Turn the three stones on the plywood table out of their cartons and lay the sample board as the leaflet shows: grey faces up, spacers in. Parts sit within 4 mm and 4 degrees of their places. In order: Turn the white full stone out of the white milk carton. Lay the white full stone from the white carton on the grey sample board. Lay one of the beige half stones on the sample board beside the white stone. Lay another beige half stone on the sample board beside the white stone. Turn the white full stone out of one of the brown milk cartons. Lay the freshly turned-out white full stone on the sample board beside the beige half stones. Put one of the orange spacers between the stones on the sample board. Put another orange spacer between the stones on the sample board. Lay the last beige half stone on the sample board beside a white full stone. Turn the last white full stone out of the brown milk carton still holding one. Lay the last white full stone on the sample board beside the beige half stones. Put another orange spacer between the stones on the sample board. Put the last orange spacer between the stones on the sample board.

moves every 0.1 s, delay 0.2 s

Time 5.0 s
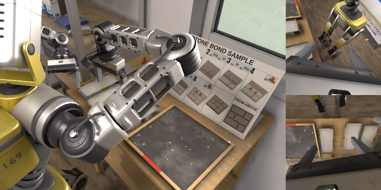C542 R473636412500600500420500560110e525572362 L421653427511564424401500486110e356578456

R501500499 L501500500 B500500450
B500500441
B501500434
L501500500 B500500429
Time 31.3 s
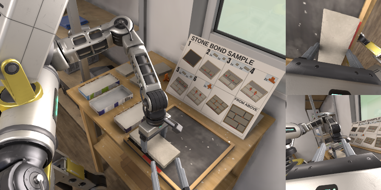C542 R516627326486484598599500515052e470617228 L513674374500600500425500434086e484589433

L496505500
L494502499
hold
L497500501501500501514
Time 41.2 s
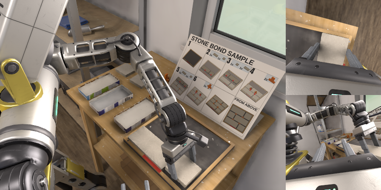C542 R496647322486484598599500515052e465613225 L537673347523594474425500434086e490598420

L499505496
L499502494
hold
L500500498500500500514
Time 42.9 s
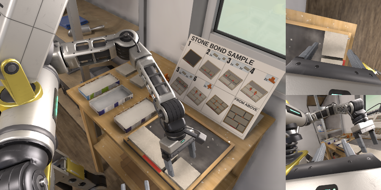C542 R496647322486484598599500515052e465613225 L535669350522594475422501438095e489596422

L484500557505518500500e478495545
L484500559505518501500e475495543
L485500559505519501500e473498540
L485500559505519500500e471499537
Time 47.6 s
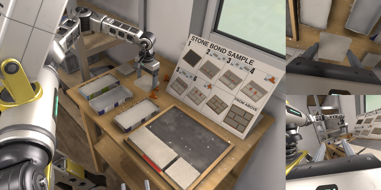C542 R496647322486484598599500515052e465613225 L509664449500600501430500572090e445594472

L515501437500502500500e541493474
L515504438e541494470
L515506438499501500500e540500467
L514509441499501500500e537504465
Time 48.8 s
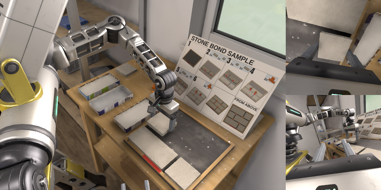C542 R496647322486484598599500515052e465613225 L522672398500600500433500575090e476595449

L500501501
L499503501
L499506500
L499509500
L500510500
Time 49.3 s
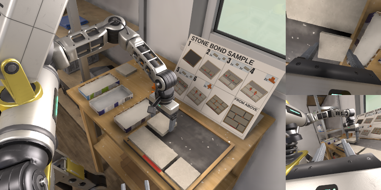C542 R496647322486484598599500515052e465613225 L522673398500600500434500575090e476595449

L500509500
L498506502
L497503503
L498501502
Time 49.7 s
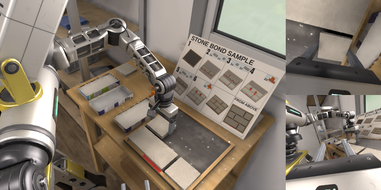C542 R496647322486484598599500515052e465613225 L521677398500600500434500575090e476597449

L499500501500500500514
L499500501500500500508
hold
hold
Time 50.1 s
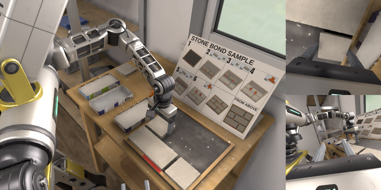C542 R496647322486484598599500515052e465613225 L521678399500600500434500575092e476598450

hold
hold
L500491500
L499483501500500501500
L496481505497500504500
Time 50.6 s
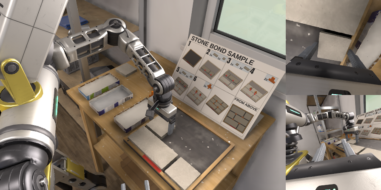C542 R496647322486484598599500515052e465613225 L521678399500600500434500575098e476598450

L490483512493500508500
L480488525487501516500
L471491534481501523504
L466493539477501527500
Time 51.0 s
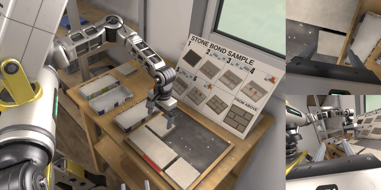C542 R496647322486484598599500515052e465613225 L517669403491599492434500575098e470596456

L467494538477501527500
L477503527484501519500
L488512515492501510500
L495511506497501505500
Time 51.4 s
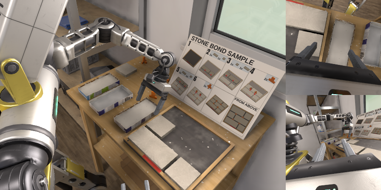C542 R496647322486484598599500515052e465613225 L504666418459584465435500576102e462603463

hold
hold
hold
hold
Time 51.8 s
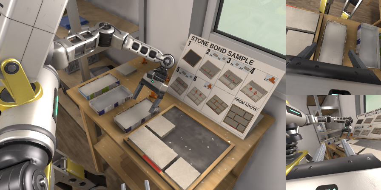C542 R496647322486484598599500515052e465613225 L501670422451576458436500577102e462607463

L500503500
L499507501
L499510501
L500512500e502502498
L500513500
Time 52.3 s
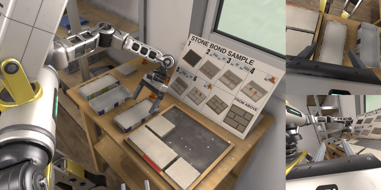C542 R496647322486484598599500515052e465613225 L501672422451577459436500577102e462608463

L500513500
L499513501
L499512501
L499507501
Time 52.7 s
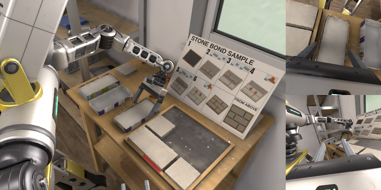C542 R496647322486484598599500515052e465613225 L501678422451577459436500577102e463610462

L500502500
hold
L500500500500500500477
hold
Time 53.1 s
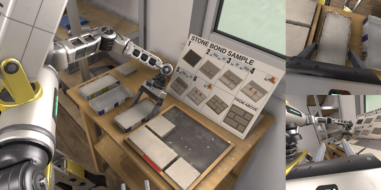C542 R496647322486484598599500515052e465613225 L501680422451577459436500577102e463611462

hold
hold
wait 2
R507489506501497493500 L500486500
R516476512502493485500 L501471498500499501500
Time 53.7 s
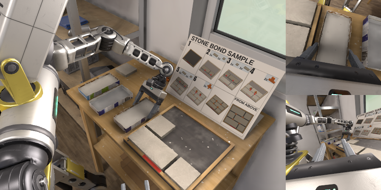C542 R496647322486484598599500515052e465613225 L501680422451577459436500577093e463611462

R522466518504490476500 L502460489502494507500
R525461523506488470500 L502457479505488515500e511483492
R523463526507489466500 L503457472507485519500e516484487
R518469527507491464500 L504458469508483521500e518487484
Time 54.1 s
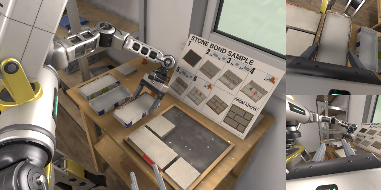C542 R504635328470485594593472526052e469619228 L501667419448574458431493572093e463607463

R512477528508493463500 L504459467508482522500e516488484
R509482528510494462500 L504460467508482523500e514487484
R507485528511495462500 L505459467508482523500
R506486529511497463500e525503526 L505459467508482522500
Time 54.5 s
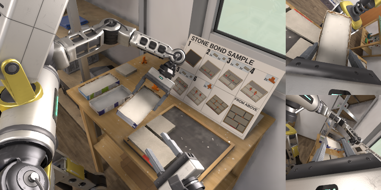C542 R511623340451497587559425530052e485631240 L503649405438561451422461549093e470600456

R507486531511499463500e522499524 L505459466508481522500
R509485534512501463500e521500526 L505459466508481523500
R515482539514506465500e518502526 L506459467508482523500
R519480542516510468500e515503525 L507461468508483522500
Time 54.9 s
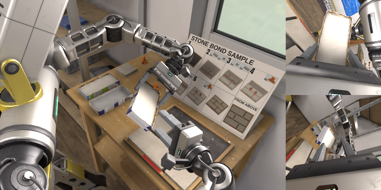C542 R514615356451512586498401513052e499633256 L506629388435544438434427517093e475593449

R518481537515511475500 L506466471507485519500
R515484529512511483500 L504473478505487515500
R509491516507507491500 L502484488502493508500
hold
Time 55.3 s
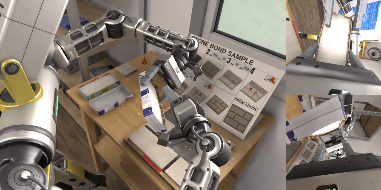C542 R521608371467510594463407496052e503634264 L508616377439535429454411496093e477588446

hold
R500500499
L500499500
hold
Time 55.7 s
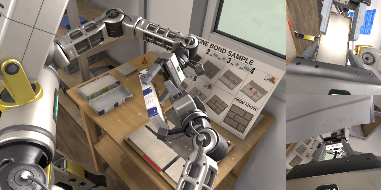C542 R523607374471507595458409494052e504635267 L509613375440533427458410494093e476587446

R498502501500500502500 L500499500499500503500
R494505502500500506500 L500499500498500506500
R491509502499500512500 L500499500497500511500
R489511503497500518500 L500499500497499518500
R488511503496500523500 L499499500497500523500
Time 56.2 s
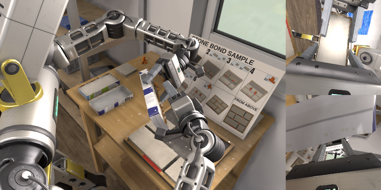C542 R521608374470506595464407494052e503636266 L509613375438528426464407495093e477588445

R490509502496500526500 L499499500496500527500e507517494
R494509501496500529500 L500499499495500529500
R497508500496500530500 L500499499495500530500
R498507500496500531500 L500498500495500531500
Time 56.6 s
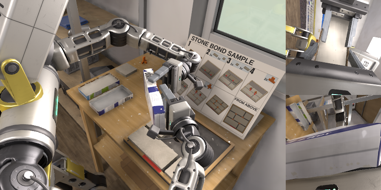C542 R516613375469499595506400501052e500639264 L509613375434495425506400501093e480597443

R497507500496500531500 L500498500495500531500
R496507500496500531500e495500492 L500498500495500531500
R496506499496500531500 L500498500496500531500
R495505499496500531500 L500498500496500531500e492513511
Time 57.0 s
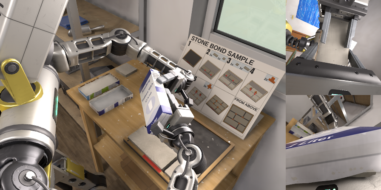C542 R515617375472491596552415508052e498640261 L509612375444460427552415508093e479607445

R494505499496500531500 L501499500495500531500
R494504499496500530500 L501499500496500531500
R494503500496500529500 L501499501496500530500e488506514
R494502500496500527500 L500500501496500528500
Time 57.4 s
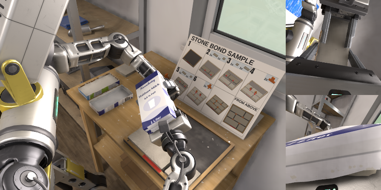C542 R513619375477486596585449513052e495640257 L509612375470434431585449512093e474613450

R494502499496500525500 L500500500497500525500
R494500499497500522500 L500500500497500522500
R495499499498500518500 L501500500498500518500
R496500499498500513500 L501500500499500513500e494498506
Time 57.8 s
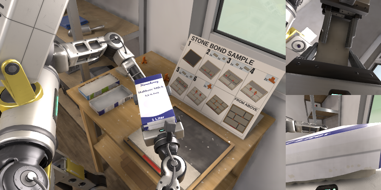C542 R510620374484484597598487514052e494639254 L509612375499424435598487514093e469615456

R498502500499500507500 L500498500499500507500
R499503500 L500495500
R500504500 L500493500
R500504500500500500500 L499493503
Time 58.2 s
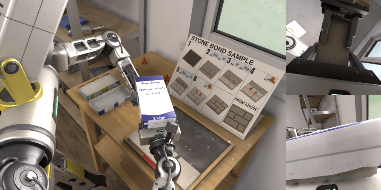C542 R509621374486484598599500515052e493638253 L509611375509423437599500514093e467615458

R500503500 L498494509
R500503500 L497494518
R500503500 L496493528
R500502500 L494492538500500500500e477488519
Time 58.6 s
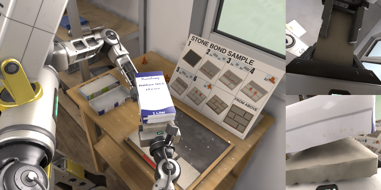C542 R510622374486484598599500514052e492639253 L509608378509423437599500514093e466613460

R500502501 L493492545e473486520
R500502501 L495493537
R499501500 L498497518
L500499503
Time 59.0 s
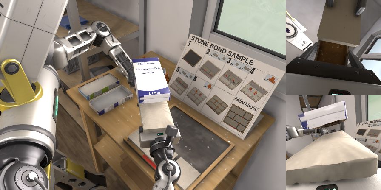C542 R510624374486484598599500514052e492640253 L506605395510424436599500515093e456608468

hold
hold
hold
L496494510501499498500
L491490519501498494500
